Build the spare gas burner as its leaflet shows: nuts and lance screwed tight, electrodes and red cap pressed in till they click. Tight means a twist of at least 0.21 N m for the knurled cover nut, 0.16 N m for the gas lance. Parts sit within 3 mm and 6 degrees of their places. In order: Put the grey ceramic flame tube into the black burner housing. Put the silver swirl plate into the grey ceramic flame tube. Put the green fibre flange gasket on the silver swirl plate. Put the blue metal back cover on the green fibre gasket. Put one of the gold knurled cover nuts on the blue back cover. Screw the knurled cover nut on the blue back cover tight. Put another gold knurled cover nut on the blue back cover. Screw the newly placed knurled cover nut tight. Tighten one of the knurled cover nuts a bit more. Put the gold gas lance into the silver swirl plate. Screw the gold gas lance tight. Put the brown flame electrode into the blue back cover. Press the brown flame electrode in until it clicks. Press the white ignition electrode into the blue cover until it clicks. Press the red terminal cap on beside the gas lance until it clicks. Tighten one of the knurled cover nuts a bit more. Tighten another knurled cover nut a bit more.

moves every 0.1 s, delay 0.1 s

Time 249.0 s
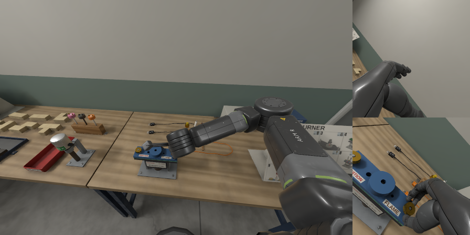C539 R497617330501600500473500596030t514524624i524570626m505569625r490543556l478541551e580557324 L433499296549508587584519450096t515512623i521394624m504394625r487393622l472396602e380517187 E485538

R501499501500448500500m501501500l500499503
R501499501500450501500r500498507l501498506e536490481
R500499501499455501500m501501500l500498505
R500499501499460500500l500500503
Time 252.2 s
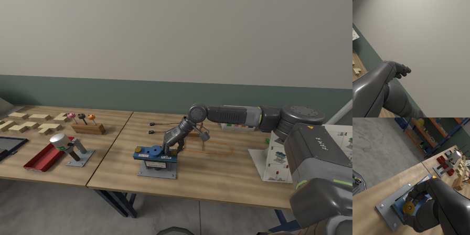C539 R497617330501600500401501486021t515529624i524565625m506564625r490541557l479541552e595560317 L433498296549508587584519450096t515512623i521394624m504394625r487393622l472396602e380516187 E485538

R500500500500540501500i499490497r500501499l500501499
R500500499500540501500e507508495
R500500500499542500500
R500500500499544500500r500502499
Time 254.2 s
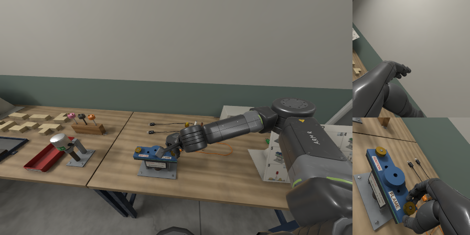C539 R497618330501600500437501577030t514524624i525569625m506569625r490542557l478541552e590556320 L433499296549508587584519450096t515512623i521394624m504394625r487393622l472396602e380517187 E485538

R501501501499455500500r500498506l501498505
R501499502499460501500m501501500r500499504l501500503
R500499502499463501500r500500504l500500503
R500499502500464501500r500500502l500500502
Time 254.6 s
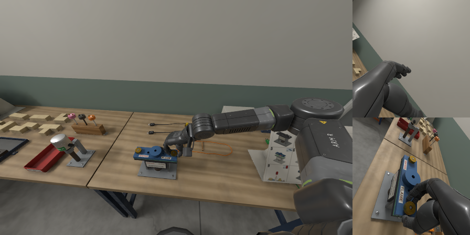C539 R497618330501600500406501534031t515524624i524570625m506570625r490541562l479540556e596553316 L433499297549508587584519450096t515512623i521394624m504394625r487393622l472396602e380517187 E485538

R499500502500464501500r500500502e494508504
R499500501500462500500r500500502l500500501e491527506
R500500500500457500500r500500502l500500501e484534509
R501499500500453500500
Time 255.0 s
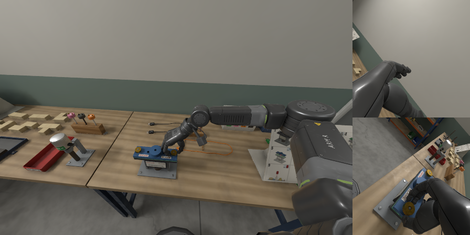C539 R497617330501600500404501473032t515524624i524570625m507570625r490541565l478540558e593560318 L433498296549508587584520450096t515512623i521394624m504394625r487393622l472396602e380516187 E485538

R500500500500450500500r500499501
R499499500500449500500
R500500500500448500500l501499501
R500500500500451500500t500504500i500496500m500496500e456500514
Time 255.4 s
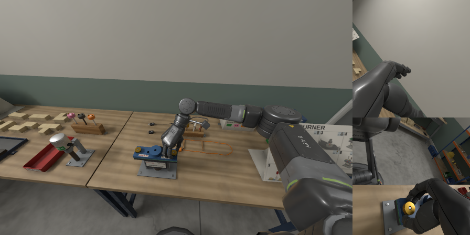C539 R497617330500600500446500416032t515524624i524570625m507570625r490540566l478539559e578565324 L433498296549508587584519450096t515512623i521394624m504394625r487393622l472396602e380516186 E485538

R500499500500460500500m500495500
R501499501500472499500i500496500
R501500500500487499500t500499500
R501500500501496500500t500505499i500498499m500498499r500500499l500500499
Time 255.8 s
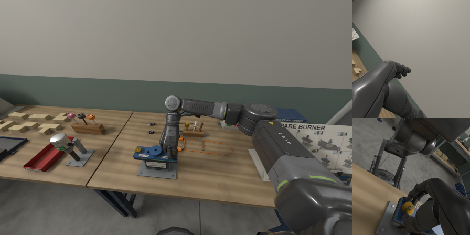C539 R497617330500600499485499401025t515527624i524566625m507566625r490540566l479539560e568565327 L433498296549508587585519450096t515512623i521394624m504394625r487393622l472396602e381516186 E485538

Rt501512497i499495499m499496498r500500497l500500497
Rt501510498i499496499l501500497
R501499500500505500500t501510498i499495499r500500497
R501499500500515500500m500496499r500500497l501501497
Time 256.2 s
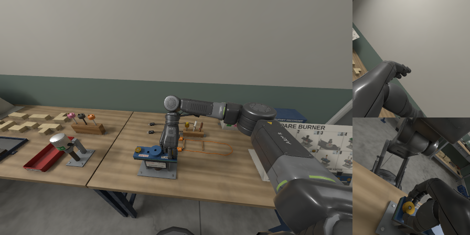C539 R497617330500600500486500401022t515528624i523566625m506565624r490540564l479539557e567565327 L433498296549508587584519450096t515512623i521394624m504394625r487393622l472396602e380516186 E485538

R501500500500527500500t501512497i499493498m500494498e523499495
R501500500500540500500r500500497
R501499500500549500500t501513496i499492498r500500497l500500498
R501500500500551501500l500500498e544494484
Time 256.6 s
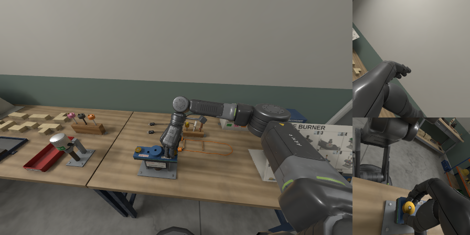C539 R497617330501600500436501423021t514529624i523565625m506564624r491540560l479540554e580565323 L433498296549508587584519450096t515512623i521394624m504394625r487393622l472396602e380516186 E485538

R501500500500551501500t502515496i499492498m500494498r500501497l500500498
R501499500500549501500t503517495i499491498m500493498l500501498
R501499500500547500500
R500500500500544500500r499501499
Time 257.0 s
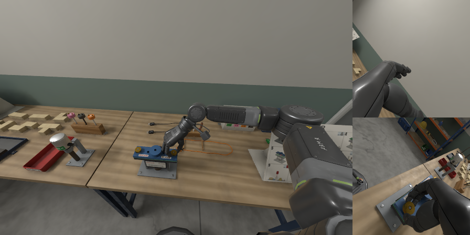C539 R497617330501600500401501483020t514529624i524565625m506564625r491541557l479541552e594560317 L433498296549508587584519450096t515512623i521394624m504394625r487393622l472396602e380516186 E485538

R500500499500540501500m500492497l500501499
R500500499500539500500e508508495
R500500500500540500500r500502499
R500500500500541500500
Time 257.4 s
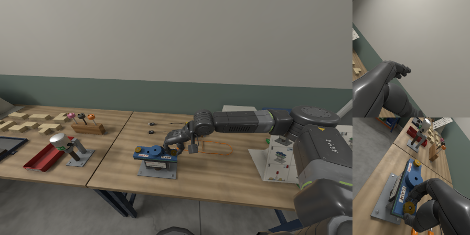C539 R497617330500600500408500539020t514529624i524564625m506564625r490542556l478541551e598561315 L433498296549508587584519450096t515512623i521394624m504394625r487393622l472396602e380516186 E485538

R500500500500546500500
R500500500500549499500
R499500500500552499500
R499500500500553499500
